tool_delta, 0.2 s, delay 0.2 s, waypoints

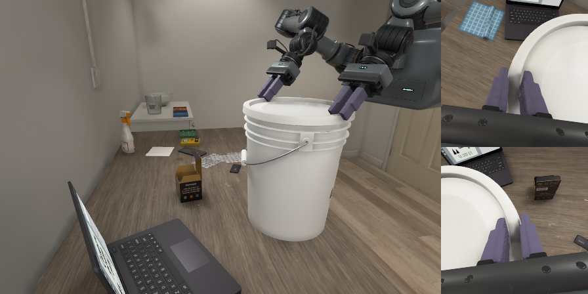R 144 119 827, -60 74 -31, -45 1 89, 21. L 278 120 584, -60 74 -31, -46 0 89, 21. Base. Camera 489, 0 33 94, 100 0 0

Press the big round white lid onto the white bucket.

R495500505501500499479 L496499507501500499479 B501499500
